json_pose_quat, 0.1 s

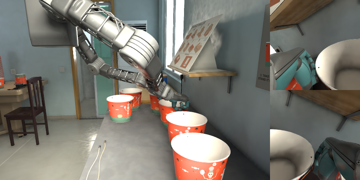R 605 -116 121, 32 13 -94, 94 -17 29, 0, tips 18 38 106, 19 55 108, 7 45 63, -10 43 56. L 603 87 121, 32 -11 -94, -93 -20 -29, 0, tips 16 -39 105, 19 -55 108, 7 -45 62, -10 -43 56. Base. Camera 102 -957 453, 26 94 -21, 96 -27 -2
{"right": {"position": [0.605, -0.116, 0.121], "rotation": [0.054, 0.748, 0.640, 0.168], "gripper": 0.000, "thumb": [0.018, 0.038, 0.106], "index": [0.019, 0.055, 0.108], "middle": [0.007, 0.045, 0.063], "ring": [-0.010, 0.043, 0.056]}, "left": {"position": [0.603, 0.087, 0.121], "rotation": [0.059, -0.760, 0.628, -0.160], "gripper": 0.000, "thumb": [0.016, -0.039, 0.105], "index": [0.019, -0.055, 0.108], "middle": [0.007, -0.045, 0.062], "ring": [-0.010, -0.043, 0.056]}, "base": [0.000, 0.000, 0.000]}

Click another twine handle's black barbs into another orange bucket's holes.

{"right": {"position": [0.602, -0.103, 0.120], "rotation": [0.042, 0.758, 0.625, 0.182], "thumb": [0.020, 0.057, 0.093], "index": [0.023, 0.036, 0.094]}, "left": {"position": [0.600, 0.074, 0.120], "rotation": [0.048, -0.771, 0.611, -0.174], "thumb": [0.020, -0.058, 0.092], "index": [0.023, -0.035, 0.094]}, "base": [0.000, 0.000, 0.001]}
